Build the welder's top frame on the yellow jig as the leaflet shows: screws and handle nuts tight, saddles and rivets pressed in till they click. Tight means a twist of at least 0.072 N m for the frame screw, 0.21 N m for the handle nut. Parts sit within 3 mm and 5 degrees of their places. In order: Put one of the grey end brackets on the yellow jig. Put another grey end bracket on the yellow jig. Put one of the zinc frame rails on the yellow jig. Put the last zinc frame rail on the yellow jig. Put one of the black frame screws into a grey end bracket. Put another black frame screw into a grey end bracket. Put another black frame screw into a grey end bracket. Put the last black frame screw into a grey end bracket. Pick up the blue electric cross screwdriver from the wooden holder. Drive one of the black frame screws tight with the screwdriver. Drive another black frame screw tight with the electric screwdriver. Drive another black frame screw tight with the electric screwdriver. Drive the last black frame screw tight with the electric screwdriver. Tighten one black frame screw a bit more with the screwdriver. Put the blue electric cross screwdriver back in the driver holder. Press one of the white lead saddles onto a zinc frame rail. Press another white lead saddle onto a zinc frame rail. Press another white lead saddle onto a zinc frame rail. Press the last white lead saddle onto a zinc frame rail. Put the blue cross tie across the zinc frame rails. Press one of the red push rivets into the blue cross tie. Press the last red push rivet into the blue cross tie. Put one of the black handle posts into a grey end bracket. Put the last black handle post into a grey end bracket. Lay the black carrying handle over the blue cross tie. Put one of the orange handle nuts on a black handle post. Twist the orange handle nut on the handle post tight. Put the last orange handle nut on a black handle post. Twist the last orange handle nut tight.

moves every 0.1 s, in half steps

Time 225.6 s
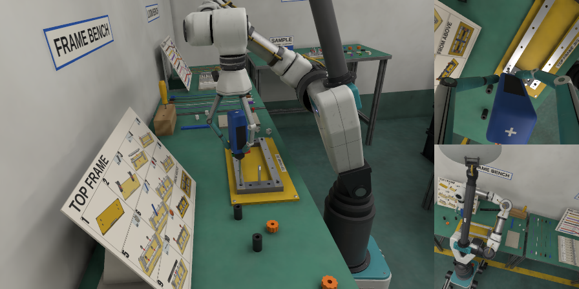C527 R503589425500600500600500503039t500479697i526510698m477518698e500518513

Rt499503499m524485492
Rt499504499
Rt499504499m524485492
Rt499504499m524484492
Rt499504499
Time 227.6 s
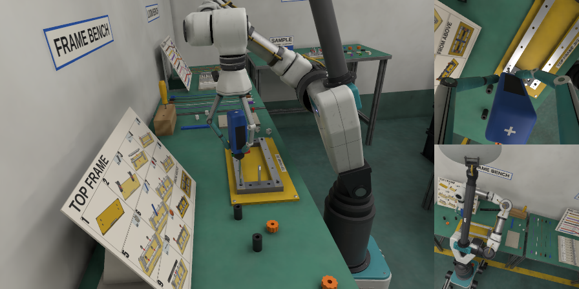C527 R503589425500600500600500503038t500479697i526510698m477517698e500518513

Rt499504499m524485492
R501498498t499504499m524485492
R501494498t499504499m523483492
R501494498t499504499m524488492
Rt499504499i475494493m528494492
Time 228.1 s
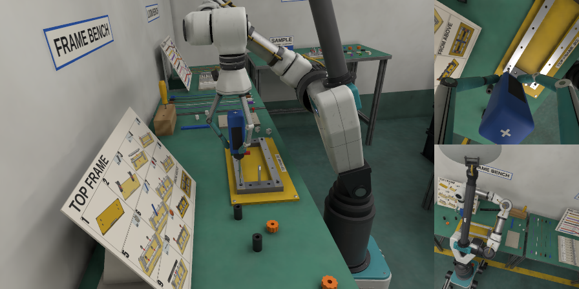C527 R503589425500600500600500502039t500479697i520517698m472509698e500518513

Rt499504499i477491493m531498492
Rt499504499i477490493
Rt499504499i476490492m531498491
Rt499503499
R502494497t499503499
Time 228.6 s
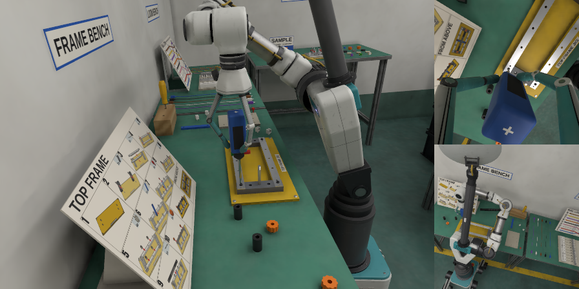C527 R503589425500600500600500502038t500479697i523514699m474513698e500517513

R503490500t499503499i474493492
R504486498t499503499i474494492
R503482500t499503499m529496491
R510476510t499503499
R521470525t499503499
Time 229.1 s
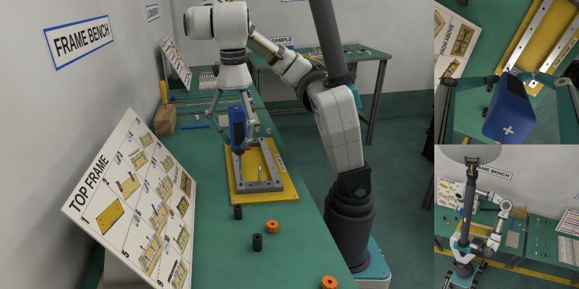C527 R503586425500600500600500502038t500479697i524514699m475513698e501516513

R541472536t499502500m529497492
R556478535t499502500
R567486526t499502500
R572490512t499502499e519482511
R574494499t499502499i473495492
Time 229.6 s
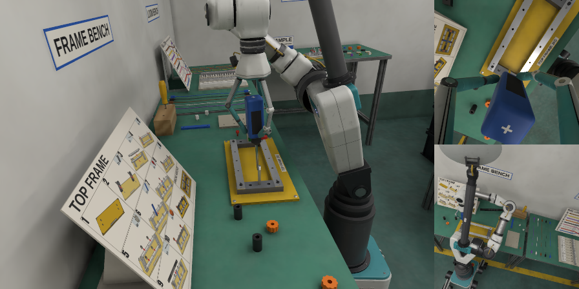C527 R517582432500600500600500502039t500479697i524514699m475514698e505513519

R571496487t499502499
R557502479t499502500
R542508476t499502500
R526512477t499502500
R521512478t499502499
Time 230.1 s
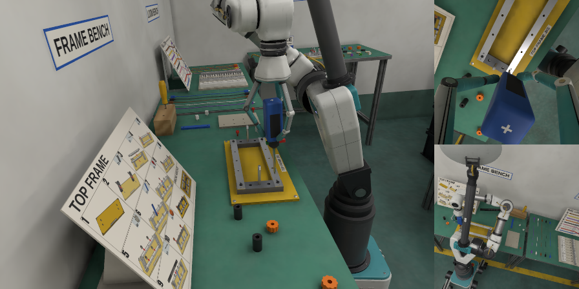C527 R527584428500600500600500502039t500479698i524514699m475514698e508509514

R518510481t499502499
R516508484t499502499
R510504490t499502500
Rt499502500
R502498497t499502500
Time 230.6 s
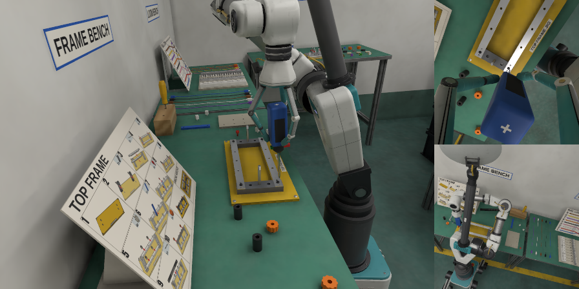C527 R529586425500600500600500502039t500479698i524514699m475514698e508509510

Rt499502499
Rt499502499
Rt499502499
R503500500t499502499
R506504499499500504500t499502500
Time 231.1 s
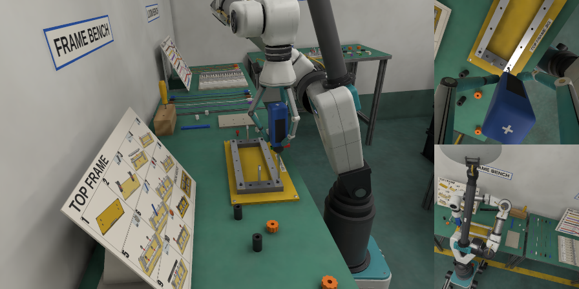C527 R529586425500600500600500502039t500479697i524514699m475514698e507509510

R507506497500500507500t499502500
R508506499500500507500t499502500
R507504497501500506500t499502499
Rt499502499
Rt499502499
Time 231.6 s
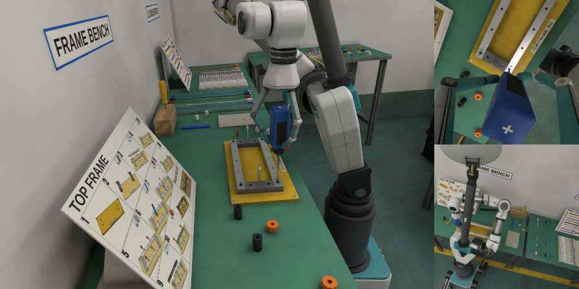C527 R530588425496600500600504502039t500479697i524514699m475514698e509508510

Rt499502499
Rt499502500
Rt499502500
R502498497t499502500
R503498495t499502499
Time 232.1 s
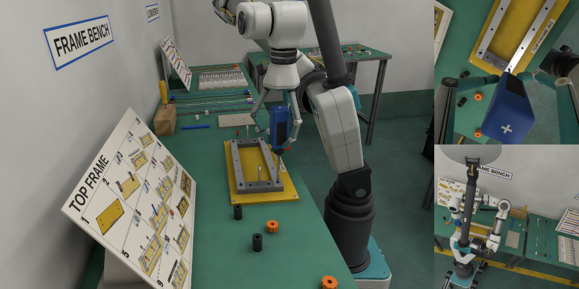C527 R530588425496600500600504502039t500479698i524514699m475514698e509508509

R503500495t499502499
R504502498t499502499
R504504498t499502500
R503504500t499502500
R502504497t499502500
R501506498t499502499
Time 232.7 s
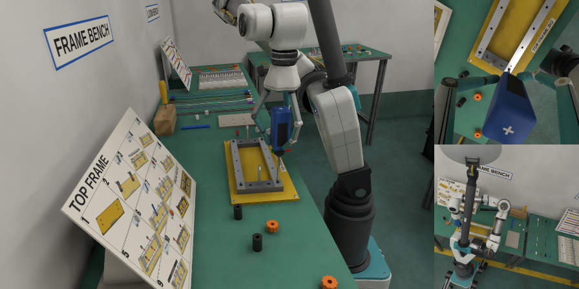C527 R530589425496600500600504502038t500479698i524514699m475514698e509508509

R501508498t499502499
R501510498t499502499
Rt499501500
Rt499501500
Rt499501500
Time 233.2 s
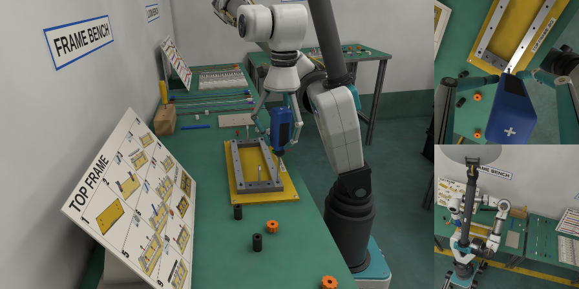C527 R530589425496600500600504502039t500479697i526509698m478520698e508508509

Rt499502499i470502492m523487493
Rt499503499i469505493m520482493
Rt499504499i470506493m519480493
Rt499504499m519479493
Rt499505499i471507494m519479493
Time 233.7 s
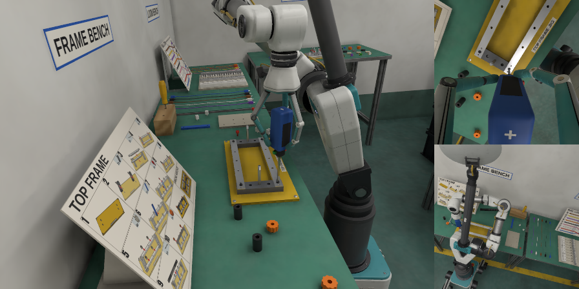C527 R530590425496600500600504503039t500478697i525506697m479522698e508508509

Ri471508494m519478493
Ri475501494m526488492
Rt499504499i477495494m530494492
Rt499504499
Rt499505499i474502494m526486492
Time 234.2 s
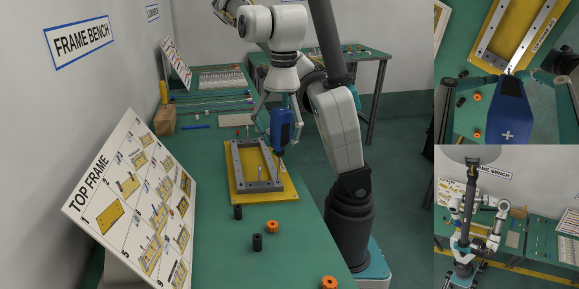C527 R530590425496600500600504503039t500479697i524508697m476519698e508508509

Rt499505499i473505494m522483493
Rt499505498i475502494
Rt499505498m526488492
Rt499505498
Rt499505499m525486493
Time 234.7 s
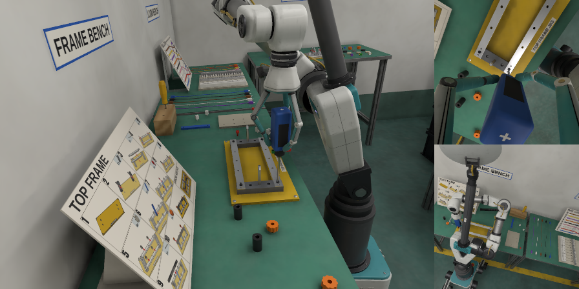C527 R530590425496600500600504503038t500479697i521513698m472512698e508508509

Rt499504499i477497494m528492492
Rt499504499i478496494m529493492
Rt499504499i476498494m528490492
R501502498t499504499i474504494m525483491
R501498498t499505499m524486493
